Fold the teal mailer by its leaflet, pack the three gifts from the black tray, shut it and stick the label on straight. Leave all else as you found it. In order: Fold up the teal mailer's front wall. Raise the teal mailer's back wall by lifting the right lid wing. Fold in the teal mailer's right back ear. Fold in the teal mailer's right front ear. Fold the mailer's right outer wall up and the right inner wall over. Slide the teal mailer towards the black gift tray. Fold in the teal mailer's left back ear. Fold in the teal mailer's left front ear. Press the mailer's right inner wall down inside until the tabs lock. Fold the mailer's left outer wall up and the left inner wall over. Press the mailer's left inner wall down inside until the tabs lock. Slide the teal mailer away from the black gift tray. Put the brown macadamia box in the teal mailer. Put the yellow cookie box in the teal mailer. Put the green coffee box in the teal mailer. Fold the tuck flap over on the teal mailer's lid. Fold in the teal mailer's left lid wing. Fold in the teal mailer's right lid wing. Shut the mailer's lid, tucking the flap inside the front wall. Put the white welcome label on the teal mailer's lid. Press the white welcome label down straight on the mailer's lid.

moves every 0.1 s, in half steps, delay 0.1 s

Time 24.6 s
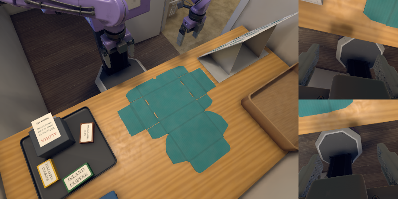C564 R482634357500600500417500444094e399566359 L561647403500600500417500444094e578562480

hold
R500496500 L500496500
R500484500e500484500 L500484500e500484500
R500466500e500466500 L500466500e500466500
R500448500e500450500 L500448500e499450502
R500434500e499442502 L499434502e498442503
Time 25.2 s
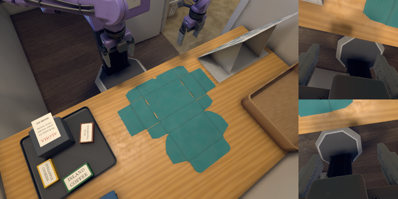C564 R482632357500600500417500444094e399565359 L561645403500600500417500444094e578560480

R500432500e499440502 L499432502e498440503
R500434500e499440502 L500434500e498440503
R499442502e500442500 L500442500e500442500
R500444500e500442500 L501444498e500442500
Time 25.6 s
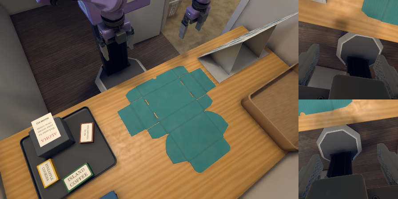C564 R482621357500600500417500444094e399555359 L560635403500600500417500444094e577551481

R500446500e500444500 L500444500e501444498
R500446500e500444500 L500446500e500444500
R500452500e501446498 L500452500e502448497
R499466502e502456497 L500468500e504458495
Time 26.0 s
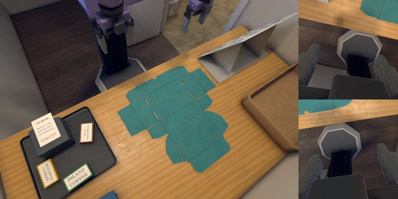C564 R482612357500600500417500444094e399546359 L561625403500600500417500444094e577541480

hold
R500496500
hold
hold
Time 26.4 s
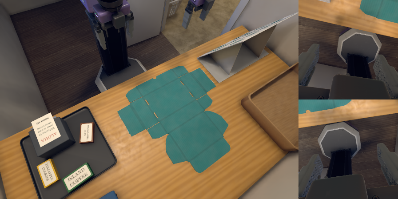C564 R482608358500600500417500444094e399540359 L561622403500600500417500444094e578536480

hold
hold
B500500497
B500500486
B500500471
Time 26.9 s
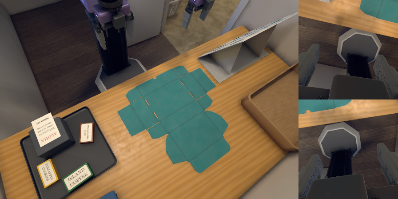C564 R482608357500600500417500444094e399540359 L561622403500600500417500444094e578536480

L497498498 B500500455
R494500498 B500500443
B500500433
B500500426
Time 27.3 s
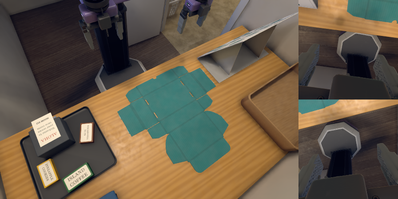C564 R470608356500600500411500454094e388540366 L553621392500600500411500454094e579536466

B500500423
L500500500 B500500423
B500500427
B500500434
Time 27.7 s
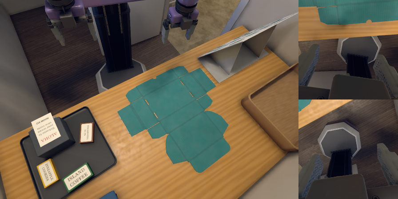C564 R447608357500600500404500474094e369541385 L536621374500600500404500474094e577536441

B500500444
B500500457
B500500471
R504498501 L504500503 B501500487
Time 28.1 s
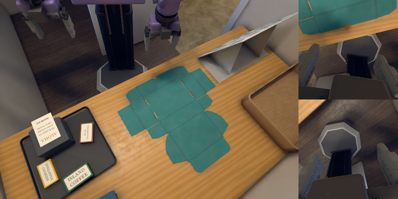C564 R429608361500600500401500490094e357541401 L520621363501600500401501490094e572536422

B508500497
R504500498 B521500501
B531500500
B531500500
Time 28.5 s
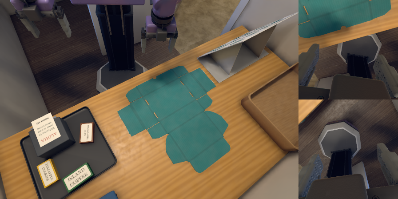C564 R428607360500600499400500492094e356540400 L519621360500600499400500492094e572536416

R499504490 B519500500
B507500507
B502500520
L502492520 B503500538
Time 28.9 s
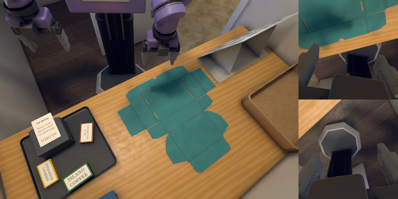C564 R429609346500600501400500492094e357540391 L520622348500600501400500492094e573536408

R506496503 L505498505 B506500554
B509501566
B511501572
B511501572
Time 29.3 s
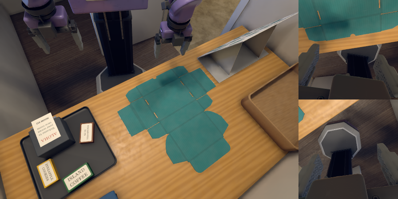C564 R443608343500600500402500478094e367540375 L533621357500600500402500478094e578536422

L499496508 B509501568
B508501561
B506500548
B505500532
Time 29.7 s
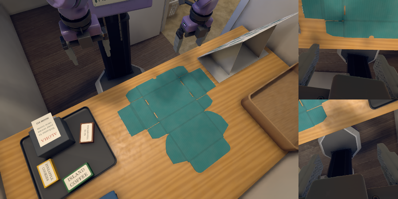C564 R466608338500600500409500460094e384540353 L551621369500600500409500460094e582536441

R497502496 B502500515
R495500502 L495500497
R494500503 L496498500
hold
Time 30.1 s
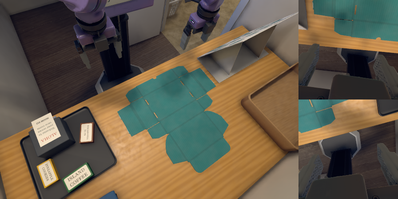C564 R473608336500600500411500454094e390540348 L556622373500600500411500454094e582536447

hold
hold
hold
hold
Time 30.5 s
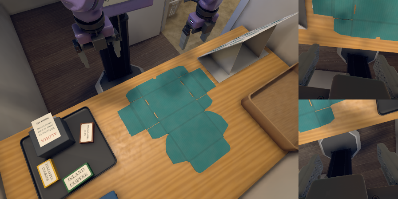C564 R472608337500600500411500454094e390540348 L556621373500600500411500454094e582536446

hold
E494501
E474504
E451507
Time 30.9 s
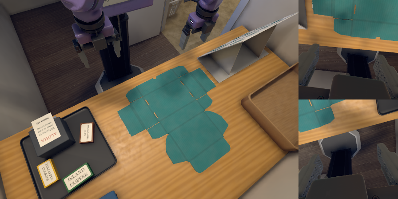C564 R472608337500600500411500454094e390540348 L556621373500600500411500454094e582536446

E440508
E451507
hold
hold
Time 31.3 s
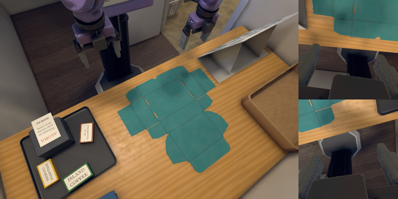C564 R472608337500600500411500454094e390540348 L556621373500600500411500454094e582536446

hold
hold
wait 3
L500502500500502500500
L499508498501508498500
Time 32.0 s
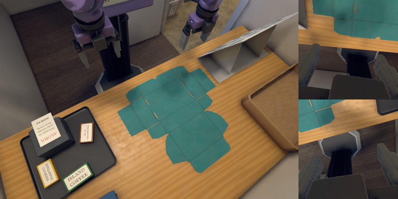C564 R472608337500600500411500454094e390540348 L556621373500600500411500454094e582536447

L496520493504520495500e505510474
L492534485506534493500e508520456
L487548478506548491500e512532441
L480562474509560490500e513542429
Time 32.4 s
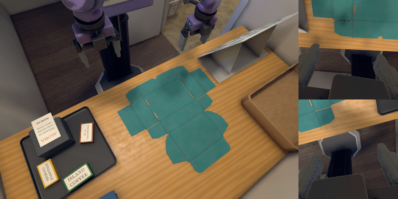C564 R472608337500600500411500454094e390540348 L555624372502600501407503462094e583537443

L471574469509572490500e514556419
L459584466508580492500e513570412
L448590463507586496500e513584412
L435594464504590499500e509596413
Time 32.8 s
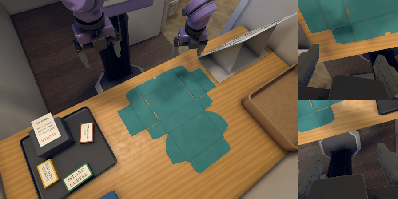C564 R472608337500600500411500454094e390540348 L551635367509599505400509499094e585545431

L425594463503588503500e509606422
L418590467500584506500e504612431
L415584471498578508500e498612439
L418574476495570509500e496608453
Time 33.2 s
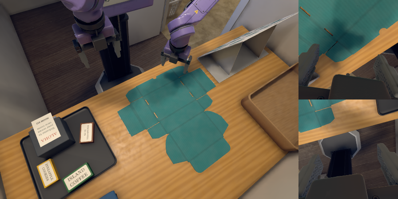C564 R472608337500600500411500454094e390540348 L540650361510599503412508547094e586561417

L423564479495560509500e495598465
L434550484495548509500e491586473
L447538488495538509500e494570484
L463526492496526507500e496548491
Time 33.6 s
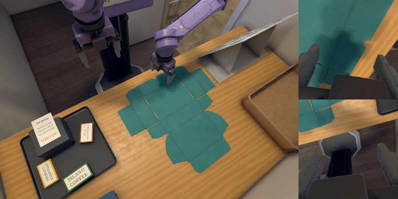C564 R472608337500600500411500454094e390541348 L527661358506600499434505575094e584578409

Le499528498
L490506499498506501500
hold
hold
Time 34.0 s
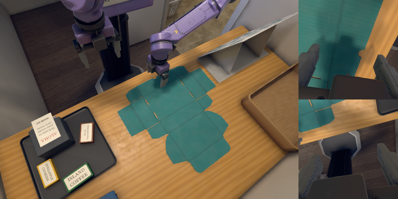C564 R472608337500600500411500454094e390540348 L522665357503600497443504582094e584584408

L500500500
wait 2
R504502495498500499500
R509504482493502496500
R520508464486506492500
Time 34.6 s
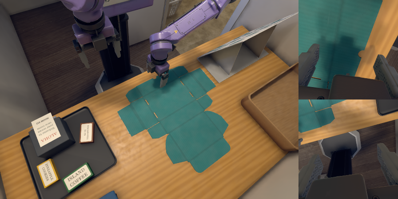C564 R472608336500600499411500454094e390540348 L522665357503600496443505582094e584584408

R532512442476508487500e508510486
R544514421467510483500e513516481
R559512404461510475500e515522475
R574508389455512467500e518526472
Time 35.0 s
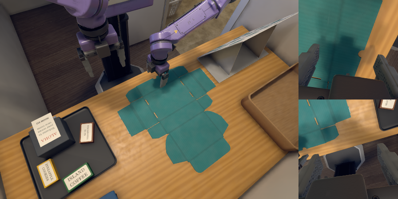C564 R477610327507599486409501458094e391541346 L522665357503600496443505582094e584584408

R587502379451510460500e521530468
R601496374447508452500e524536465
R615488376447504444500e526542464
R624480387449496436500e527550462
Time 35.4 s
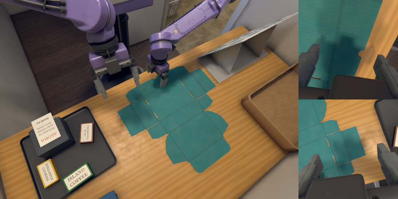C564 R491611307526588460408510462094e395546341 L522665357503600496443505582094e584584408

R633474406452488431500e527556462
R635472431459478431500e527562462
R637476463465468430500e529568462
R632486494472456434500e528574464
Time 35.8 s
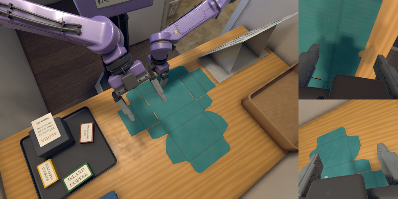C564 R513607292556561444418531452094e400554335 L522665357503600496443505582094e584584408

R624504525480446443500e525580468
R611528557488436453500e527586470
R594556581492426469500e528590474
R577584600491420487500e529590479
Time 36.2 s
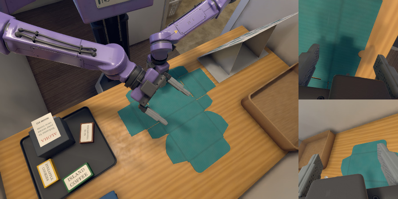C564 R533608296585533460448546428094e405565330 L522665357503600496443505582094e584584408

R558610607486416505500e536588483
R541628600480416521500e545578487
R526636582471418531500e555568490
R512634561462424540500e561556496 Le501500498
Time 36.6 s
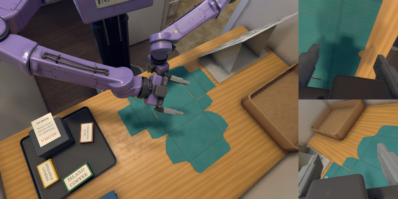C564 R543624312594533499486539409094e411579326 L522665357503600496443505582094e584584408

R502628540458430540500e566544499
R494614523456434540500e565534503
R487602511457440538500e563532505
R483588502460444535500e558528507
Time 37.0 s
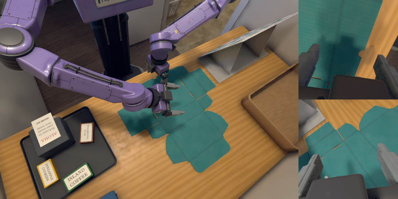C564 R543645318580556524518517403094e421587326 L522665356503600496443505582094e584584408

R478576496464452532500e552520508
R477562492470458527500e550514507
R477552492475464524500e539512509
R482540491480472519500e533510507
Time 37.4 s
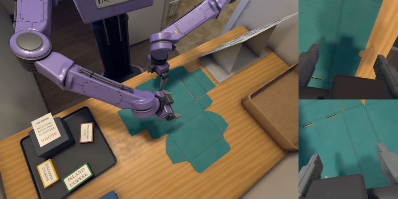C564 R540657318561573531542503409094e430591327 L522665356503600496443505582094e584584408

R485530494486480515500e526508505
R489518495491488510500e514504504
hold
hold
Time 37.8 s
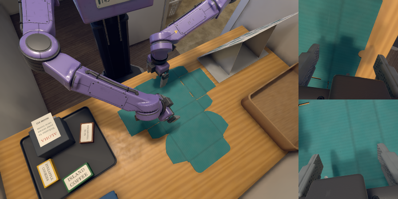C564 R538662317551580531552500415094e434593328 L522665356503600496443505582094e584584408

R500500500499498502500
hold
hold
R500500500
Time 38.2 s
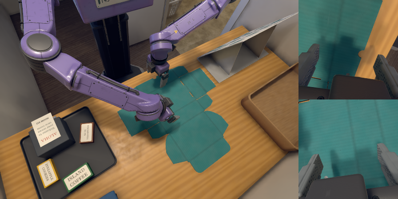C564 R537662317550581531553500415094e435593328 L522665357503600496443505582094e584584408

R500508500 L500506500
R499526502 L500520500
R499550502 L499542502
R501572502 L501562502e495540496
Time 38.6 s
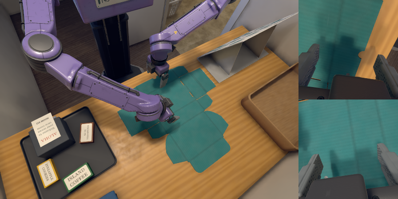C564 R537664317550581531553500415094e436594329 L522666357503600496443505582094e584584408

R501578502 L501570502
R501566502 L502560501
R500548500 L502542501
R498532499 L500524500
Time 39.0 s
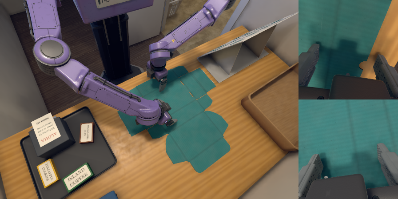C564 R538676317549581532553500415094e438600330 L522677357503600497443504582094e583590407

R498526501 L500514500
hold
L503506497
hold
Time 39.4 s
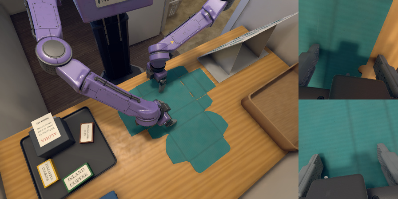C564 R538676317550580532553500415094e439601331 L522678357503600496443505582094e582592407

hold
L506504491
L511502484
L514502479
L517500476
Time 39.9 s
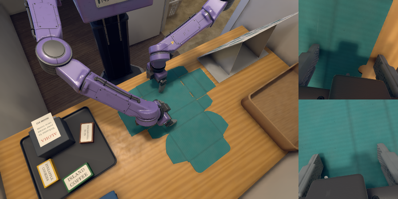C564 R538676317551580532553500415094e439602331 L522679357502600497443504582094e582592407

L515502477
L512502480
hold
hold
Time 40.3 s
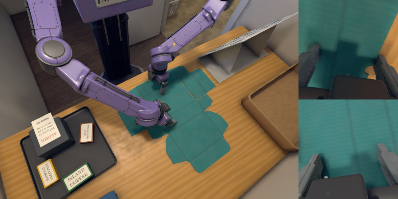C564 R538676317551580532553500415094e439602331 L524679355502600497443504582094e582592407

L510498486
L510496486494498498500
L510492486489496503500
L510490486483498508500e523506529
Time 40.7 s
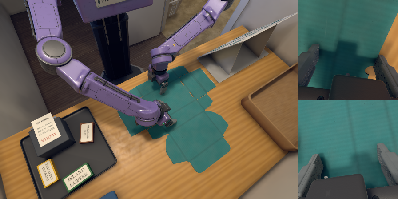C564 R538676317551580532553500415094e439602331 L524678354502600497444503583094e582592407

L508488486477498515500e537508547
L508486486472500519500e542512559
L509482484469502523500e542514565
L509478484468506520500
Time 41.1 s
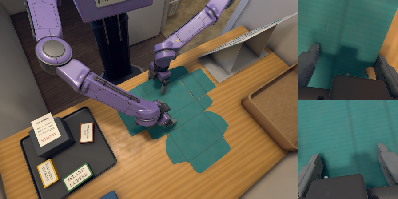C564 R538676317551580531553500415094e439601331 L524677354495599488443507582094e586593413

L509474482472506513500
L510468480477504502500
L510464478479500494500
R499526504 L513458476480498490500
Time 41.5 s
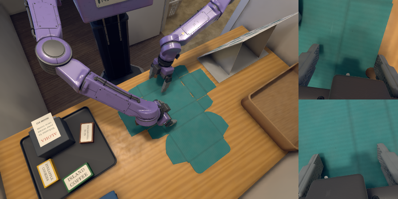C564 R538676317551580531552500415094e439601331 L524673353485595474445514582094e592594421

L516454473484498491500
L521454468
L525460461493498496500e503484503
L529470456e502488501
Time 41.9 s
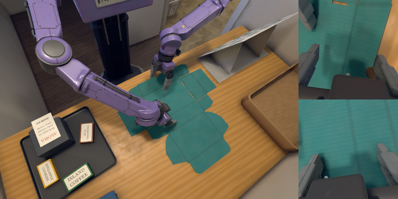C564 R538676317551580531552500415094e439601331 L526666351489593466447523581094e593591422

L532478453e501492498
L532484451498498499500e499494496
L534492445500498500500e496498491
L537502442503498503500
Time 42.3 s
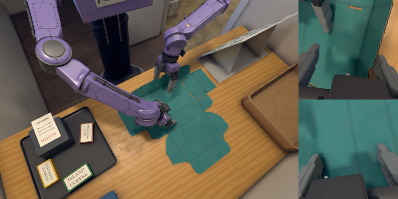C564 R538676317551580531552500415094e439601331 L530662345490593465446525581094e593589422

L537514440507500504500
L537526442509500506500
L533536449509502505500
L529542456509502506500
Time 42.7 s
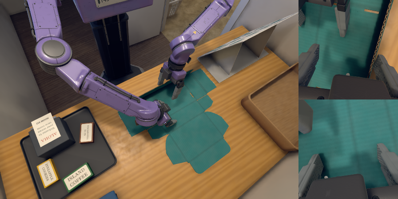C564 R538676317551580531552500415094e439601331 L535662337488594468446521581094e591589419

L522546465507502504500
L518544472507500504500e484526481
L514542479e489524489
L513544481502500501500e490524491
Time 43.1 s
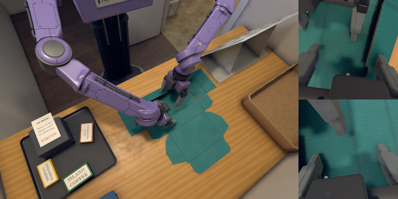C564 R538676317551580531552500415094e439601331 L538668331484595473446514583094e588592415

L513542483e493522496
L512540485
hold
L509534488
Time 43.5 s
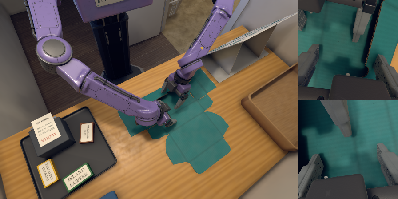C564 R538676317551580531552500415093e440601331 L538669330482596477446510584094e587594414

hold
hold
hold
L506524493
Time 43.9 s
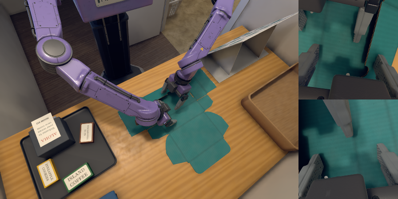C564 R538676317551580531552500415093e440601331 L538670330482596477446510584094e587594413

L499506504491498494500
L488484520490498491486
L474468543499500489500
L464462563508500488471e509464506
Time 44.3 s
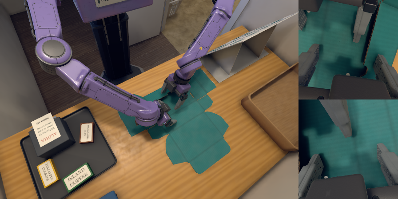C564 R538676317551580531552500415093e439601331 L538670331484595475446512583090e588594414

L471478594519500484500e511464511
L487498617526500480494e512470516
L513514620528498474500e514470518
L528516603524498473500e510476515
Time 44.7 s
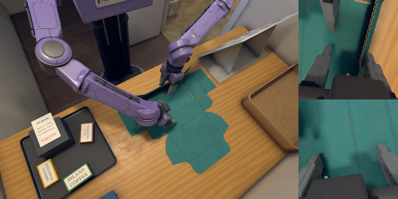C564 R538676317551580531552500415093e439601331 L533665345492598482447511584055e590588416

L529514568516498479500
L518510534509500488500
hold
hold
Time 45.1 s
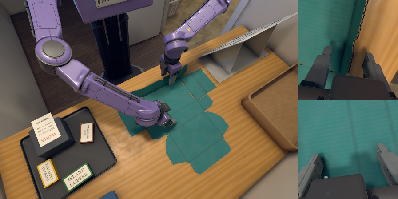C564 R538676317551580531552500415093e439601331 L537667358504600491447509584055e591585419

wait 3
L503504497
L504506495
hold
hold
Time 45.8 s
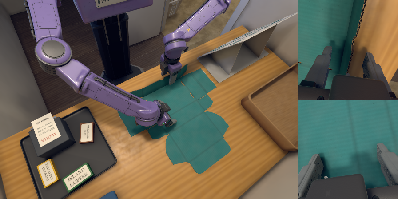C564 R538676317551580531552500415093e439601331 L537668358505600492447509584055e591585419

hold
L504502495500500500470
L506502493498502499460
L506502493499502498463
